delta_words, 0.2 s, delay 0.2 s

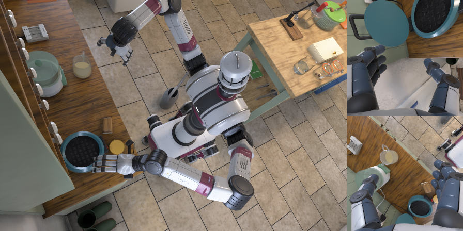R 2 909 665, -12 95 28, 94 20 -28, 114, tips 0 -67 145, 23 65 147, 0 65 147, -23 65 147. L 18 1006 181, -76 65 -1, 65 76 1, 80, tips 0 49 145, 23 -48 146, 0 -48 147, -23 -48 147. Camera 1261, 27 88 38, 96 -29 0

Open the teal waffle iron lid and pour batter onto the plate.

R left 27 down 48 away 12 tipaway 7 ccw 16 open 1t500499500i500500500m500500500r500500500 L right 50 down 47 near 57 cw 1 tipright 4 open 1t500500501i500500501m500500500r500500500
